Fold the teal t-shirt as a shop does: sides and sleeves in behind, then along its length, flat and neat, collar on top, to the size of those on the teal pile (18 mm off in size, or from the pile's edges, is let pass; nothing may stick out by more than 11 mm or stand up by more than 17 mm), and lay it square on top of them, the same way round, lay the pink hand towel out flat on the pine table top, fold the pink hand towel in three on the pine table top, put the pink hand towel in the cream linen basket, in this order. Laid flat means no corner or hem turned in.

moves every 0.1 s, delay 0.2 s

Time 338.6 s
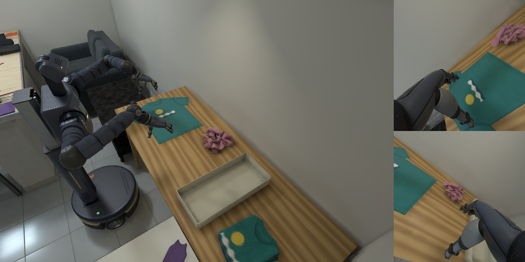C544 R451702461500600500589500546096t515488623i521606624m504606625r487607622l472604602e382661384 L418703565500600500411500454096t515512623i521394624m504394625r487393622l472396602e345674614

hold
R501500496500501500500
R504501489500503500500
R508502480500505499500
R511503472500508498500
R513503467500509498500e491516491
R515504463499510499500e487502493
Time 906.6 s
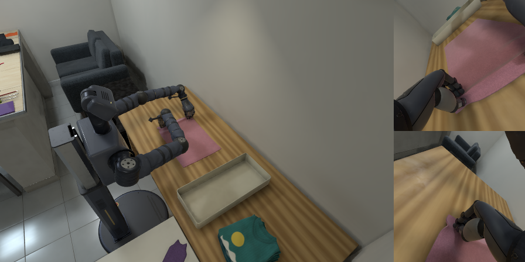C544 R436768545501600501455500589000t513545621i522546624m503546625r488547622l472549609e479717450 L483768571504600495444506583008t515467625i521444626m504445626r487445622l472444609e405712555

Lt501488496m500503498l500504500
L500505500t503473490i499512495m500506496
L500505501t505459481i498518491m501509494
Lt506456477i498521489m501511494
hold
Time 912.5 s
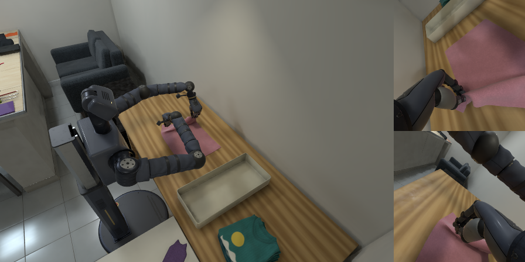C544 R450743520490598517451480585000t514544621i523548625m504549625r488551622l472553609e502710421 L494749552487598516441479578000t516462625i522448626m508449626r487453622l472451609e412698553

R499500500t504508496i504493498m499496498r500501500l500501500 L499500501
R497500503499500500500t503496499i505503501m499505500r499508501l499508501 L497500504499500499500
R495500507498500499500t501478503i503521504m499519502r500514501l499515501 L495500508498500498500
R493500512498500498500t500469503i501530502m500525501r500525500l499519500 L492501512497500497500
R490501514497500498500t500475503i500523501m501516500r500518499l501518499 L490502515496500497500
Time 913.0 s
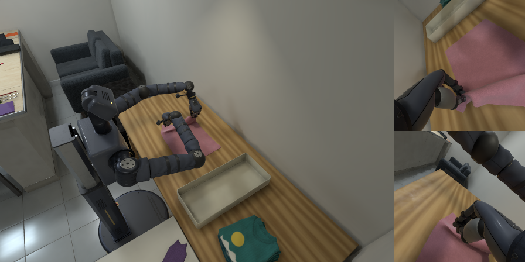C544 R449743521490598516451481585000t513544619i523550625m503553625r487555622l472557610e501710422 L493749553488598515441480579000t516462625i522448626m508449626r487453622l472451609e411699554

R489501515497500498500i499512498m501510499r500511499 L490502516495500497500
R489501516497500498500t501497501i498503499 L490504516494500496500
R489501516497500498500l500502500 L490505515495500496500
R488502516497500498500l500501500 L491506515496501497500
R488505516498500499500 L492509514496501497500
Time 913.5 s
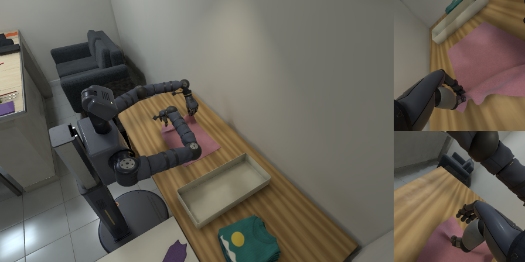C544 R444744529493599510451488586046t513516623i522577626m503576626r487576622l472578609e497708432 L488751561495600507440492580000t516462625i522448626m508448626r487453622l472451609e405702557

R488508515498500499500t501501500i500499499 L493511513496500497500
R488510514498500499500t501501501i499499499m501500500e488492518 L493512511496501497500
R489511514499500499500e490488515 L493513510496501498500
R491512512499500499500e490498512 L494514508497500499500
R493513510499500499500e489505512 L496515506499500499500
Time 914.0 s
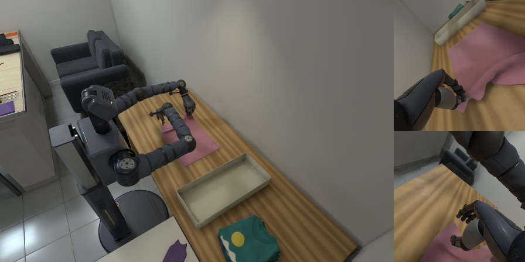C544 R437748538496600506450493586045t514517624i521576626m504577626r487577622l472579609e489706443 L484756568500600499441501581000t516462625i522448626m508448626r487453622l472451609e402706558

R494513509e491505509 L498514504499500499500
R495512507 L498513503499500499500
R496510505 L498510502
R498507503500500499500 L499507502
R499504501 L499504500
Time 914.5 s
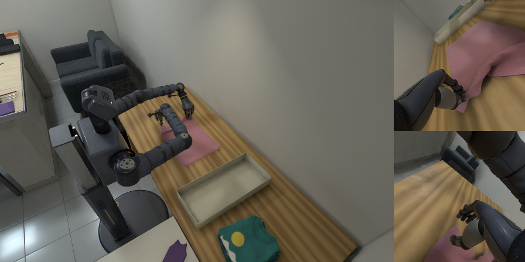C544 R434755543497600504450495586044t515517625i521576626m504577626r487577622l472579609e484706449 L482764571502600496441505581000t516462625i522448626m508448626r487453622l472451609e402711558

hold
hold
R500499500
R501499500500501500500
R504500501500503500500
R507501501500505500500
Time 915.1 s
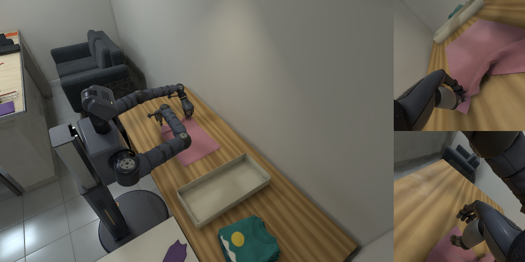C544 R433756543498600504450495587044t515517625i521576626m504577626r487577622l472579609e483707450 L482765571502600496441505581000t516462625i522448626m508448626r487453622l472451609e402711558

R510501501500508500500
R512502502500510501500
R513503502500511500500 L500500500
R512505501500512500500
R511505501500513500500
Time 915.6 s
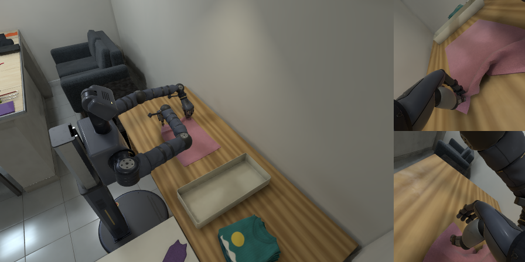C544 R438757544497600504461495592044t515517625i521576626m504577626r487577622l472579609e484707449 L482765571502600496441505581000t516462625i522448626m508448626r487453622l472451609e402711558

R509506500500513500500
R507507498501511500500
R506509497501509500500
R504510497500507500500
R503512498499504500500e499510498
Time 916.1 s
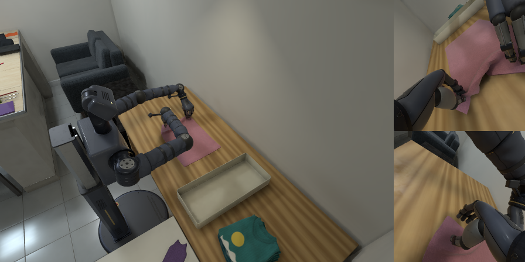C544 R443760544498600505483494598044t515517625i521576626m504577626r487577622l472579609e486707447 L482765571502600496441505581000t516462625i522448626m508448626r487453622l472451609e402711558

R502512499500502499500e498514498
R501510499500502499500e498513498
R500507499
R499505500
hold
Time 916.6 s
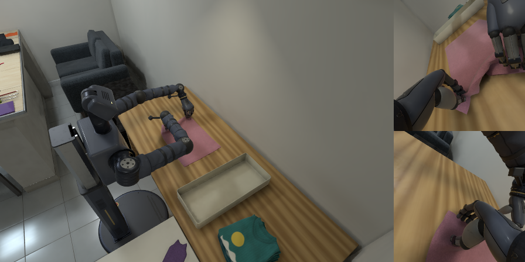C544 R445766543499600505492495600044t515517625i521576626m504577626r487577622l472579609e486713446 L482765571502600496441505581000t516462625i522448626m508448626r487453622l472451609e402711557

hold
hold
R500501500
R500502500t501500500
R500502500
R500502500
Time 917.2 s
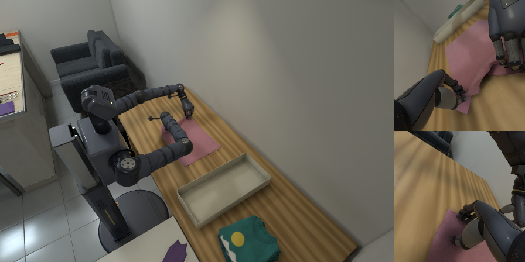C544 R445767543499600505492495600044t515517625i521576626m504577626r487577622l472579609e485714446 L482765571502600496441505581000t516462625i522448626m508448626r487453622l472451609e402711557

R500503500
hold
hold
R500503500
hold
hold
Rt501501500
R500504500499500500500
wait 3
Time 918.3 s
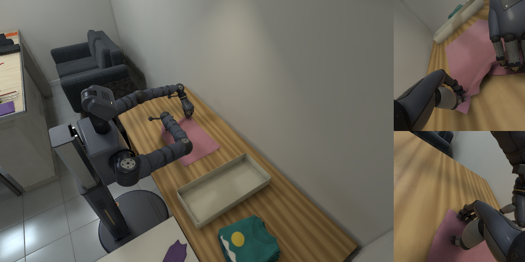C544 R445768543499600504492496600044t515517624i521576626m504577626r487577622l472579609e485714446 L482765571502600496441505581000t516462625i522448626m508448626r487453622l472451609e402711557

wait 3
Rt501505500i500495500m500494500r500495500l500495500
R500504500t500505500
Ri500494500m500494500r500495500l500495500
Rt500505500i500494500m500494500r500495500l500495500
Ri500494500m500494500r500495500l500495500
Rt501505500i500494500m500494500r500495500l500495500
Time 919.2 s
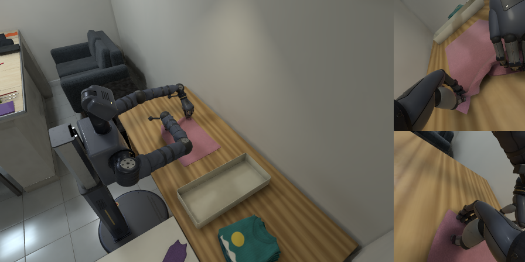C544 R445768543500600504491496600037t514519624i521571626m504571626r487571622l472573609e485714446 L482765571502600496441505581000t516462625i522448626m508448626r487453622l472451609e402711557

Rt501506500i500494500m500494500r500495500l500495500
Rt501506500i500494500m500494500r500495500l500495500
Rt500507500i500494500m500494500r500494500l500495500
Rt500507500i500494500m500494500r500494500l501495500
Rt500508500i500494500m500494500r500494500l501495500
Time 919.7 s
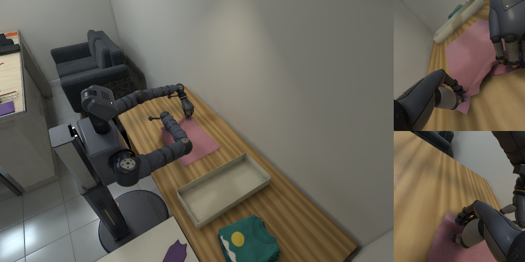C544 R445768544500600504491496600025t515522625i521562626m504562626r487564622l472566609e485714446 L482765571502600496441505581000t516462625i522448626m508448626r487453622l472451609e402711557

Rt501508499i500493499m500494499r500494500l500495500
Rt501508499i500493499m500494499r500494500l500495500
Rt501508499i500494499m500494499r500494500l500495500
R501503499t500502500i500495500r500494500l500495500
Ri500495499m500495500r500494499l500495500
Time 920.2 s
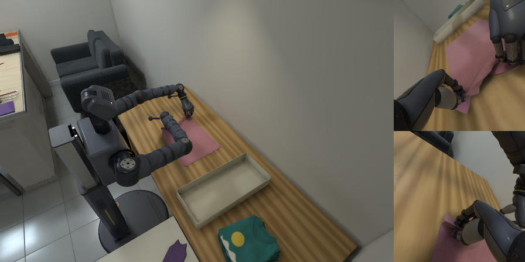C544 R445768544500600504491496600009t515530625i521553625m504554625r487555622l472558609e485714446 L482765571502600496441505581000t516462625i522448626m508448626r487453622l472451609e402711557

R501504500t500506498i500498499m500499499l500494500
Rt502522493i499490496m500495497
Rt504536485i498484492m500491495
Rt505542479i498479489m501489494
R500504499t505539480
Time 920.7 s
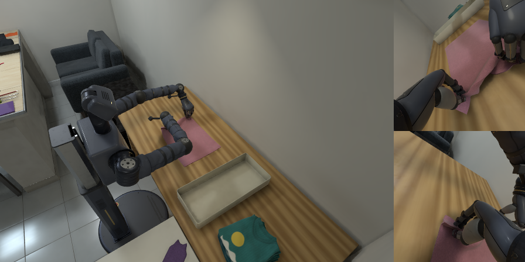C544 R445768544500600504491496600005t515531625i521550625m504551625r487547621l472550610e485714446 L482765571502600496441505581000t516462625i522448626m508448626r487453622l472451609e402711558

hold
R500505499
Ri498478489
hold
hold
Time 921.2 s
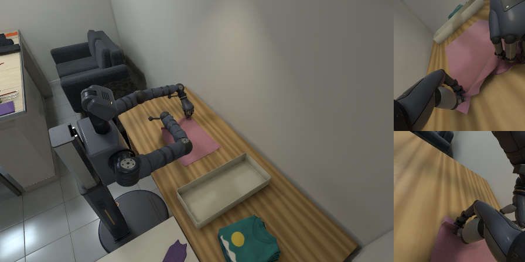C544 R445768544500600504491496600000t516535624i521550625m507550625r487547621l472549609e485714446 L482765571502600496441505581000t516462625i522448626m508448626r487453622l472451609e402711557

Rt505538480
R500504499
hold
hold
hold
R500505499
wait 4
R500504499
hold
hold
hold
R499502498499498500500 L500499500
R497499497499496500500 L500497500
R495495496499494500500 L500495500
R493490496499492500500 L500493499
R493486495500490500500 L500491498
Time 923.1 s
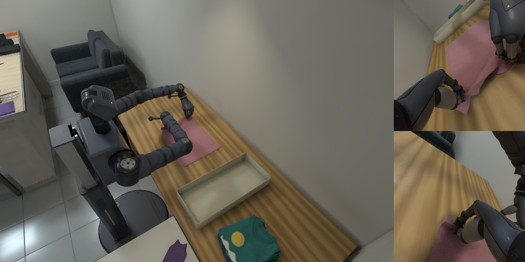C544 R444768543500600504489496599000t516535624i521550625m507551625r487547621l472549609e485714446 L482765571502600496441505581000t516462625i522448626m508448626r487453622l472451609e401711558

R493485494500489500500 L501490498
R493484493500489500500 L501488497501500501500e498492502
R492484492500489500500 L502487496502500502500e498488502
R494485491499490500500 L502486495502499502500
R497485490499490501500m497489494 L503486494502499501500
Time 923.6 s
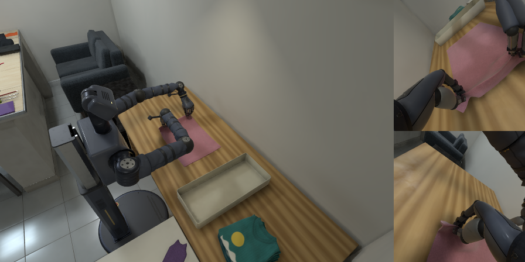C544 R440760540499600503470497595000t516535624i521551626m507550625r487547621l472549609e487710445 L482760570502600497441504581000t516462625i522448626m508448626r487453622l472451609e401709559

R499485490501491501500 L504487493503499501500
R502487490501494501500t505538480m500488494 L505488492503499502500
R505488488501496501500t505539480i497476488 L507488489503500503500
R507488487502496501500 L509489487503500503500
R508490486502496502500 L510490486503500502500
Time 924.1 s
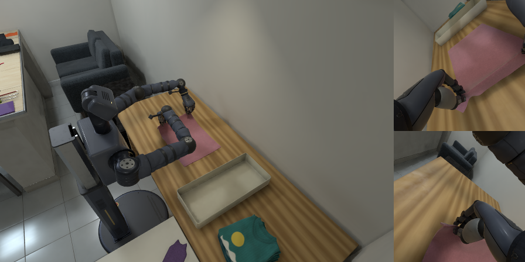C544 R439752535498600504455496589000t515536624i521551626m502550625r487548622l472549609e490708442 L484752567498600501440498580000t516462625i522448626m508448626r487453622l472451609e400704560

R508493485502497502500m503488494e511497484 L510493485504500502500
R508496484503498502500e512500480 L510496485504500503500
R509498484504500503500 L510497486505500503500
R509500485504500503500t505539479 L510499486505500503500
R508499487504500503500 L510499487504500503500
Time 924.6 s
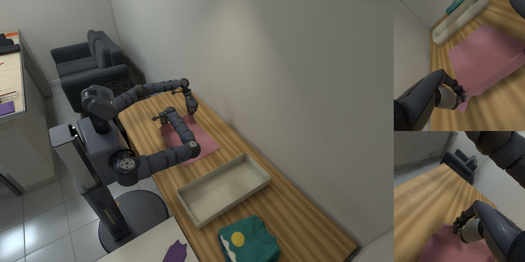C544 R444747528495600508449490586000t516536624i522551626m507550626r487548622l472549609e496707433 L489748559493599508440490580000t516462625i522448626m508448626r487453622l472451609e405700557

R505499490504500502500 L508500490503500502500
R504500493502500501500 L505500494502500501500
R502500496501500501500 L502500497
L501500500501500500500
hold
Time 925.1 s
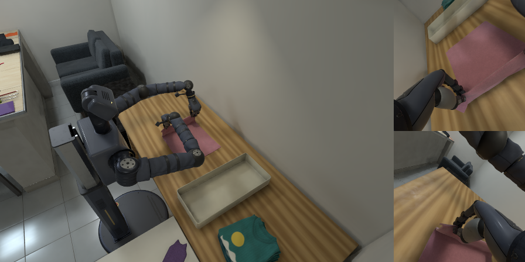C544 R448747522491598515450482585000t516536624i522551626m508550626r487548622l472549609e500711423 L493747553488598514441481579000t516462625i522448626m508448626r487453622l472451609e410699554

hold
R501502497 L502501498501500501500
R503503495501500501500 L503502495
R505505491503500502500 L506504491502500502500
R507506489504500502500 L508506489504500503500
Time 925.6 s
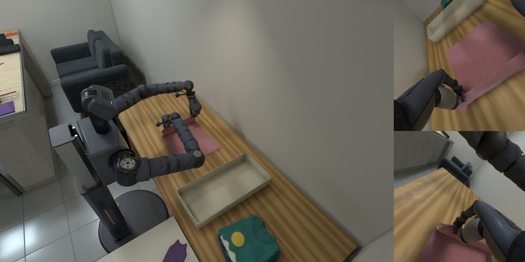C544 R449747521490598516450482584000t516536624i522551626m508550626r487548622l472549609e501711422 L494748553488598516441480578000t516462625i522448626m508448626r487453622l472451609e411698554

R509507487504501503500 L508508487505500503500
R510509487505501503500 L509509486504500503500
R509510487505500503500 L509510487504500503500
R509511488505500503500 L508511487505501503500
R508512488505500503500 L507512488505501503500
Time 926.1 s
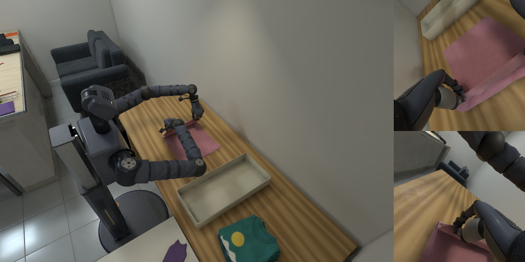C544 R453751515486596524451472583000t516536624i522551626m508550626r487548622l472549609e503719409 L498751546482596522442471577000t516462625i522448626m508448626r487453622l472451609e418699548

R508513488504500503500 L507512488505500503500
R508514489504500503500 L507513489505500503500
R507514490505500503500 L507514489504500503500e515500486
R506513491505500503500e497510483 L507513491504500503500
R505512492504500502500 L506511492504500502500
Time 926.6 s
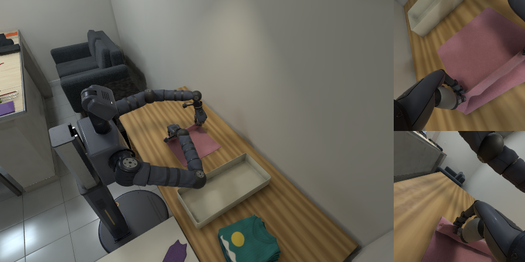C544 R457758509481593532453463580000t516536624i522551626m508550626r487548621l472549609e502725400 L501758540477592530445462574000t516462625i522448626m508449626r487453622l472451609e424700543

R504510494503500501500 L503510494503500502500
R503507497502500501500 L502507497502500502500
R501504499 L501503499
hold
L500501500
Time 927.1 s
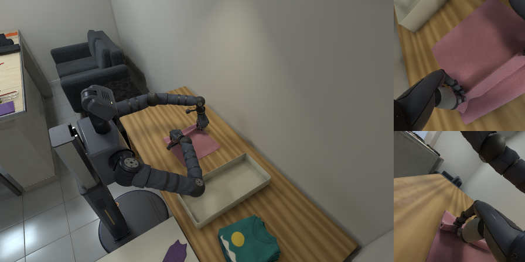C544 R460763506477590538454456577000t516536624i522551626m508550626r487547621l472549609e501730393 L504763537472589536447455572000t516462625i522448626m508449626r487453622l472451609e429701536

R500501500
Rt504538481 Lt504459478
Rt502526489i498487494m496495496r500507501l498506501 L500500500t502472486i498511494m496504496r500493501l498493501
R500500500499500499500t500501498i499508499m496512499r499517502l498516501 L500499500499500499500t499499498i500492500m496488500r499483501l498482502
R500499500498500499500t499482501i499518500m498519500r499524501l500528500 L501499500498500498500t499519500i500478500m498481500r499477500l500476500
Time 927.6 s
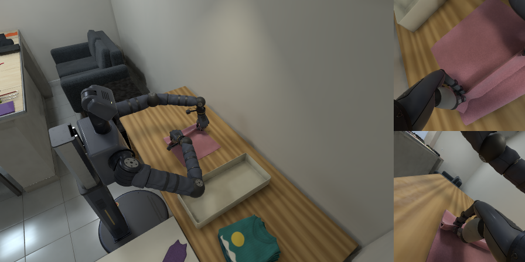C544 R460763506477590538454456577000t516536624i522551626m508551626r487547621l472549609e500730393 L504764536472589536447455572000t516462625i522448626m508449626r487453622l472451609e430701536

R500498500498500499500t499478501i499522500m499523500r500522500l501522499 Lt500524500i500479499m499478500r500478499
Rt500480501i499520500m499516500r501512499 L500499500498500499500i500482499m499484500r501487499l501491499
R501498499499500499500t500493499i500510499r501506499l501505499 L500498499498500499500t500508500i500493500m499493500r501493499l501493499
R500498499498500499500i500503499m500502499 L500498499499500499500t500501500i500499500
R500498499498500499500t500501500 L500498499499500499500
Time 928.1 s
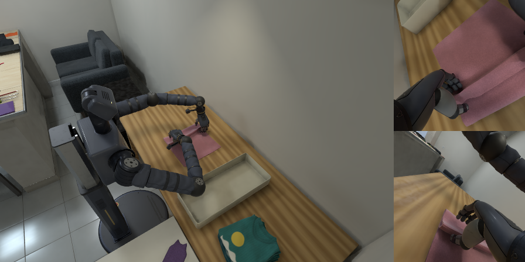C544 R460763505479591536454458578044t515517625i521576626m504576626r487575622l471577609e501729393 L505763536474591533446458573044t515483624i521424625m504424625r487425622l471426610e429701537

R500498499498500499500 L501498499498500499500
R501498499498500499500 L501498499498500498500
R500498500498500499500 L500499499498500498500
R500498500 L500499500
R500498499499500499500 L500498500498500499500
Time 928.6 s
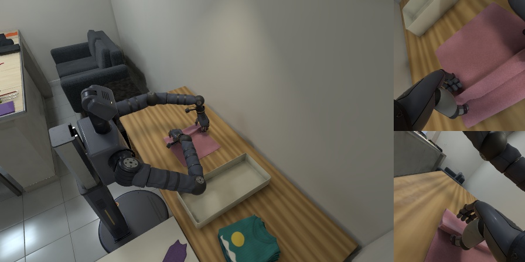C544 R461762505480593532453462580045t515517624i521577625m504577625r487576622l472579609e502726394 L505762536477592531445462574044t515483625i521424625m504424625r487423621l472422609e428701538

R501498498498500499500 L500498499
R501498499498500499500 L500498499499500499500
R500498500498500499500 L501497498498500499500
R501495498497500498500 L501494498497500498500
R502490497497500497500 L501491497497500498500
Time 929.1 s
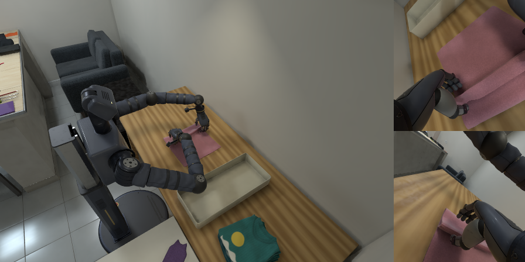C544 R461761504482594529452466581045t515517624i521577625m504577625r487576622l472579609e503725395 L505761535479594528444465575044t515483625i521424625m504424625r487423621l472422609e427701540

R502488497496500498500 L502489497497500497500
R502489497496500498500 L502488497496500497500
R502489497496500498500 L502488498496500497500
R502489497496500498500 L502489497496500498500
R502489497496500497500 L502489497496500498500
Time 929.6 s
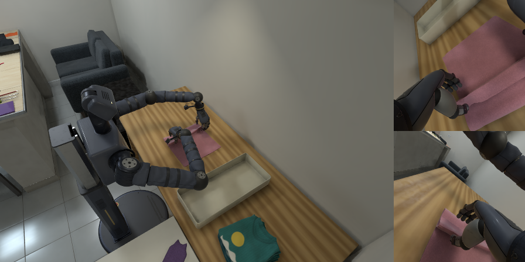C544 R462756502486596523451473583045t515517624i521577625m504577625r487576622l472579609e504720396 L506756533483596522443473577044t515483625i521424625m504424625r487423621l472422609e425701541

R502489497496500497500 L502489497497500497500
R501489497496500498500 L501489497497500497500
R501489498496500498500 L501490498496500498500
R501494499 L501494499
L501498499
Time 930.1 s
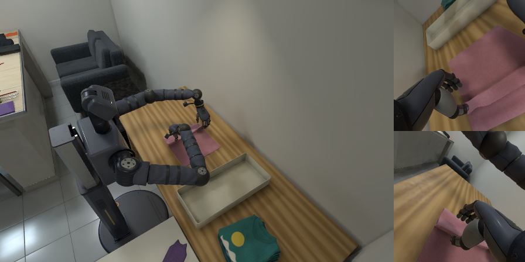C544 R463750500491598515450482585045t515517624i521577625m504577625r487576622l472579609e506713398 L508750532488598515442481579044t515483625i521424625m504424625r487423621l472422609e424700543

R500500499
hold
Rt500495500i500504500m500504500r500505500l501505500 L499500500500500499500t500504500i500496500m500496500r500496500l500496500
R500500502498500499500t500488500i500511500m500511500r500512500l501511500 L498500500499500498500t500512500i500488500m500488500r500488500l500488500
R500500503496500498500 L496500501497499498500
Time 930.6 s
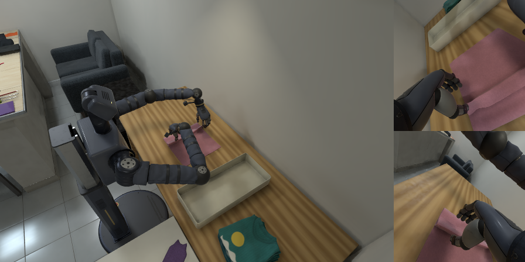C544 R464749500492599514450484585045t515517624i521577625m504577625r487576622l472579609e506712399 L508749531489598514442482579044t515483625i521424625m504424625r487423621l472422609e424699543

R500500505495500497500i500507500 L494500501494500496500
R501500506493500496500l500501500 L492501502493500495500
R501501507491500495500 L491502502492500494500
R501501508491500494500l500501500e498483524 L492502502491500493500
R501502508491500494500 L491503502491500494500e483511512
